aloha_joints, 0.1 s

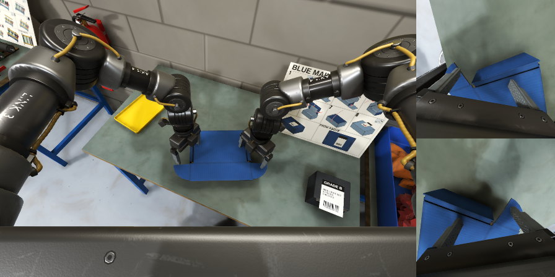R joints 85 20 -122 102 -57 -9 40, 454 -171 89, -3 1 -100, -78 -63 1, 107. L joints 88 5 -127 89 -52 5 48, 468 79 92, -11 -2 -99, 80 -59 -7, 107. Torso joints 864. Base. Head 0 58. Camera 118 0 746, 53 0 -85, 0 -100 0
[1.538, 0.081, -2.220, 1.559, -0.906, 0.082, 0.846, 0.98, 1.487, 0.356, -2.136, 1.773, -0.992, -0.161, 0.706, 0.98, 0.864, 0.000, 0.000, 0.000, 0.001, 1.013]

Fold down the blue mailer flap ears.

[1.545, 0.077, -2.219, 1.571, -0.916, 0.078, 0.852, 0.98, 1.480, 0.357, -2.139, 1.779, -0.985, -0.189, 0.709, 0.98, 0.864, 0.000, 0.000, 0.000, 0.002, 1.013]
